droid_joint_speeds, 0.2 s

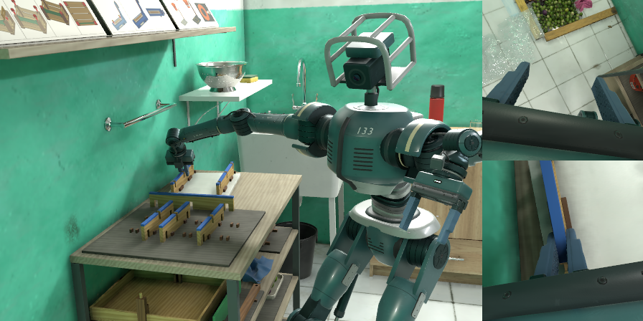R joints 90 83 -120 34 -98 73 92, 187 -852 52, -38 -36 -85, -70 71 1, 11. L joints 66 117 -52 135 -83 63 24, 339 416 227, 55 -2 -83, -2 -100 1, 84. Torso joints 316. Base. Camera 1273 1058 681, -57 -78 -26, -80 59 -3

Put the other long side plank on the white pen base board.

[0.01, 0.01, 0.00, 0.02, -0.01, 0.00, 0.01, 1.00, 0.00, 0.00, 0.00, -0.01, 0.00, 0.00, 0.00, 0.23, -0.001, 0.000, 0.000, 0.00]
